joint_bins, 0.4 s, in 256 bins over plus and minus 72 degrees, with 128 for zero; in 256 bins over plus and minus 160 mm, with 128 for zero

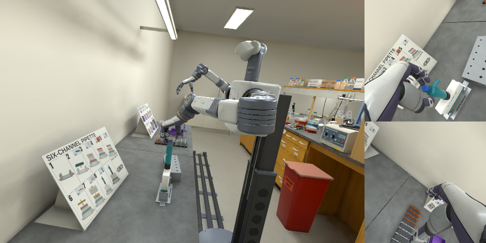R joints 81 103 -50 129 -86 80 -151, 376 -409 462, 0 0 -100, 100 0 0, 96, tips 15 -12 123, 21 106 124, 4 106 125, -13 107 122, -28 104 102. L joints 87 68 -94 134 59 -59 46, 444 187 275, -1 2 -100, -88 48 2, 33, tips 15 -23 125, 24 -70 126, 6 -70 125, -10 -40 66, -21 -39 60. Torso joints 805. Base. Camera 434 1026 565, -4 -98 -22, -99 2 12

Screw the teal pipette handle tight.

128 128 129 128 128 129 128 255 128 128 128 128 128 128 128 128 128 128 128 128 128 128 128 112 117 132 131 101 101 175 26 128 123 128 128 135 128 128 133 128 128 128 128 128 128 128 127 128 128 128
